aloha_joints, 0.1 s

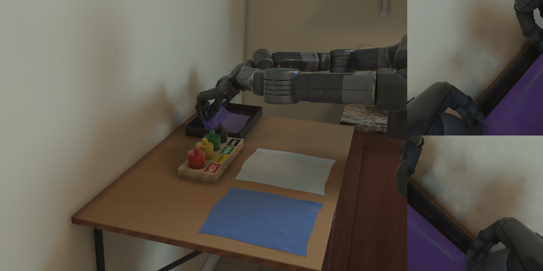R joints 72 37 -70 72 -130 48 -152, 683 -221 953, 21 1 -98, 96 20 21, 0, tips 15 42 122, 23 56 125, 6 56 124, -10 43 56, -22 42 51. L joints 87 5 -99 60 47 -51 62, 672 -35 953, 21 1 -98, -96 20 -20, 0, tips 17 -42 123, 24 -56 126, 5 -55 124, -10 -43 56, -22 -42 51. Torso joints 322. Base. Camera 29 1500 1531, 37 -86 -36, -92 -40 1
[1.522, 0.089, -1.721, 1.041, 0.821, -0.891, 1.075, 0.00, 0.017, -0.042, 0.123, 0.024, -0.056, 0.126, 0.005, -0.055, 0.124, -0.010, -0.043, 0.056, -0.022, -0.042, 0.051, 1.252, 0.638, -1.223, 1.256, -2.268, 0.839, -2.648, 0.00, 0.015, 0.042, 0.122, 0.023, 0.056, 0.125, 0.006, 0.056, 0.124, -0.010, 0.043, 0.056, -0.022, 0.042, 0.051, 0.322, 0.000, 0.000, 0.000]

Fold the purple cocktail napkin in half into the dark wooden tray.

[1.542, 0.104, -1.709, 1.079, 0.839, -0.922, 1.073, 0.00, 0.018, -0.058, 0.116, 0.021, -0.044, 0.121, 0.006, -0.048, 0.121, -0.010, -0.043, 0.056, -0.021, -0.041, 0.052, 1.270, 0.652, -1.220, 1.283, -2.252, 0.873, -2.648, 0.00, 0.018, 0.056, 0.116, 0.022, 0.047, 0.121, 0.005, 0.049, 0.121, -0.010, 0.043, 0.056, -0.021, 0.042, 0.050, 0.322, 0.000, 0.000, 0.000]
